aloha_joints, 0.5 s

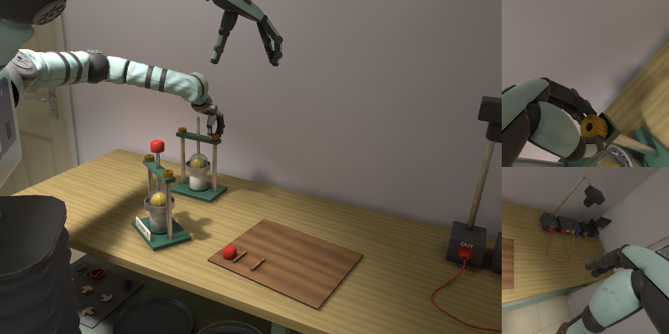R joints 128 55 -93 86 -108 91 -150, 508 -108 588, 0 0 -100, 100 0 0, 81, tips 13 -10 103, 18 89 104, 3 90 105. L joints 50 74 -57 73 73 -73 90, 534 552 223, -1 0 -100, -66 -75 0, 21, tips 14 -23 104, 20 -57 105, 6 -57 105. Torso joints 420. Base. Camera 368 -883 723, 18 90 -39, 98 -18 4
[0.871, 1.295, -0.995, 1.278, 1.274, -1.273, 1.566, 0.27, 0.014, -0.023, 0.104, 0.020, -0.057, 0.105, 0.006, -0.057, 0.105, 2.234, 0.965, -1.623, 1.501, -1.889, 1.594, -2.617, 1.00, 0.013, -0.010, 0.103, 0.018, 0.089, 0.104, 0.003, 0.090, 0.105, 0.420, 0.000, 0.000, 0.000]

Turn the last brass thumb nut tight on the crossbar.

[0.740, 1.273, -0.749, 0.997, 1.992, -1.003, -0.181, 0.08, 0.013, -0.032, 0.102, 0.019, -0.051, 0.104, 0.006, -0.052, 0.104, 2.233, 0.966, -1.623, 1.500, -1.889, 1.593, -2.618, 1.00, 0.013, -0.010, 0.103, 0.018, 0.089, 0.104, 0.003, 0.090, 0.105, 0.420, 0.000, 0.000, 0.000]
